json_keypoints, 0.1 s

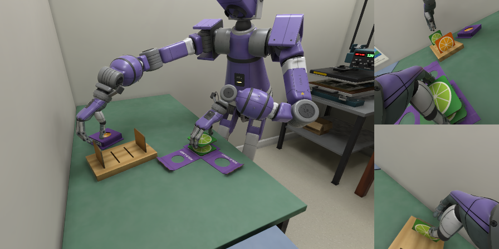R 716 -276 130, 5 15 -99, 95 -32 0, 24, tips 15 27 124, 21 66 125, 4 66 125, -13 67 122. L 390 -19 48, -4 -10 -99, -94 34 0, 92, tips 15 6 124, 21 -103 125, 4 -99 125, -13 -100 122. Base. Camera 1069 348 491, -75 -49 -44, -55 84 0
{"right": {"points": [709.5, -294.8, 248.7, 694.7, -269.1, 130.4, 736.4, -283.4, 130.2], "thumb": [15.4, 27.0, 124.2], "index": [21.1, 66.3, 125.0], "middle": [4.3, 65.8, 125.5], "ring": [-12.7, 66.8, 121.8]}, "left": {"points": [395.0, -7.7, 167.2, 337.9, -0.5, 48.0, 442.9, -38.2, 47.6], "thumb": [15.2, 5.5, 124.4], "index": [20.6, -102.8, 124.9], "middle": [3.9, -99.2, 124.9], "ring": [-12.7, -100.4, 121.6]}, "base": [0.0, 0.0, 0.000]}

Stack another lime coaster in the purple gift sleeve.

{"right": {"points": [709.7, -293.9, 230.3, 695.4, -268.2, 112.0, 736.4, -282.3, 111.9], "thumb": [15.4, 28.5, 124.2], "middle": [4.3, 64.4, 125.5], "ring": [-12.7, 65.3, 121.7]}, "left": {"points": [395.0, -7.6, 153.2, 345.7, -2.8, 33.7, 436.3, -36.0, 34.0], "thumb": [14.2, -3.3, 126.2], "index": [20.7, -96.3, 126.3], "middle": [3.9, -98.1, 124.9], "ring": [-12.0, -98.6, 122.1]}, "base": [-0.1, 0.2, 0.000]}
